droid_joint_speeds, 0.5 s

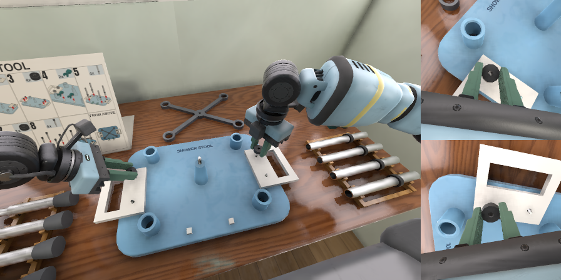R joints 120 49 -83 111 87 -94 -50, 503 -231 69, 0 -1 -100, -93 -37 0, 26. L joints 122 57 -93 119 -91 45 -7, 513 132 73, 24 -60 -77, -93 -38 1, 26. Torso joints 246. Base. Camera 239 -19 445, 65 -16 -74, -24 -97 0

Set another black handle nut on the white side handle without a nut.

[-0.04, 0.00, -0.02, 0.00, -0.04, 0.04, 0.00, 1.00, 0.02, -0.01, -0.09, -0.02, -0.01, -0.07, -0.03, 0.99, -0.002, 0.000, 0.000, 0.000]
